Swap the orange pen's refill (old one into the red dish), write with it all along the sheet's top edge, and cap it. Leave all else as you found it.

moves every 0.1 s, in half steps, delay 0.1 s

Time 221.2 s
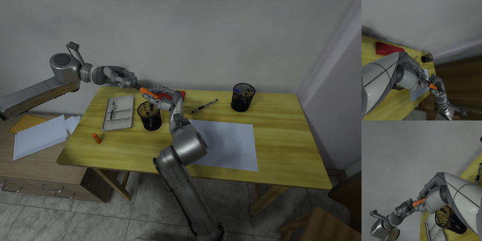C552 R471603361413494549549506587009t515531637i522555633m508557631r488546560e526648241 L454601371579505439448453428003t517460635i524442633m505440633r489457571e344592317

L502498499463498528500
L502498499455498534500
L502498499461498532500
L501498497470498524500
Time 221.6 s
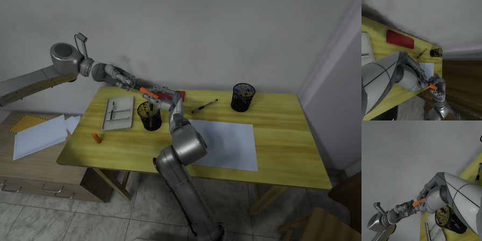C552 R471603361413494549549506587009t515531637i522556633m508557631r488546560e526648241 L454601372579505439461427444002t517460635i523444632m505438633r489457571e345582322

L501496497483498514500t504477491i499506497m501513493
Li500503499m501512494
Lt504478492m500513494
Lt504479492i499502499
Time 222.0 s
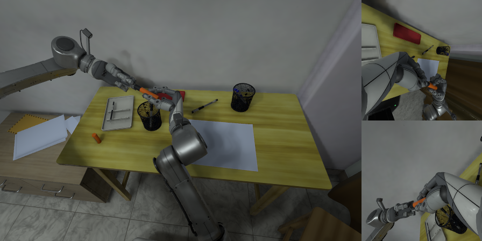C552 R471603361413494549549506587009t515531637i522555633m508557631r488546560e527648241 L454600372579505439469418452000t517458635i523447631m506436634r489457571e347576324

L501500497502500499500t503479492i499502499m500514493
L501500497512502492500t503480492i499501499
L501498497522502483500t503480492
L501498497537502472500t503480492i499500500m500515492
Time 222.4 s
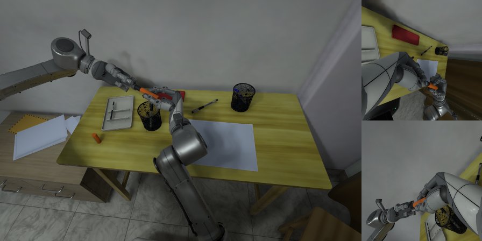C552 R471603361413494549549506587009t515531637i522555633m508557631r488546560e527648241 L454601372579506439465422448000t517457635i522446631m505436634r489457571e346577324

L501498497547502465500t502481492i500499500
L501498497551502460500t502481493i500499500
L501498497551502460500
L501500497542502466500
